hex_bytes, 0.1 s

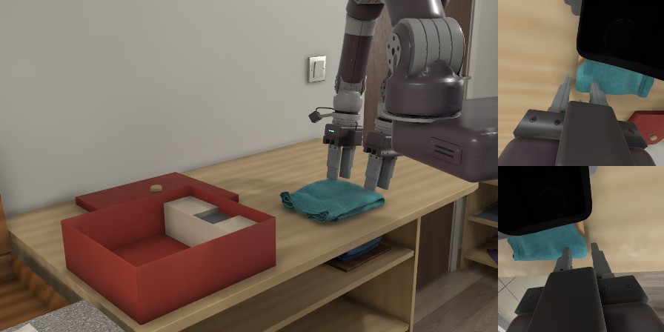R 292 408 1228, -18 98 -3, 75 15 64, 39. L 217 408 1317, -11 99 -11, -75 -16 -65, 38. Base. Camera 456, -1 28 96, 100 2 0

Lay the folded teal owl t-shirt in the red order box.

7F78118648008008009598057F0861800800800974800800800
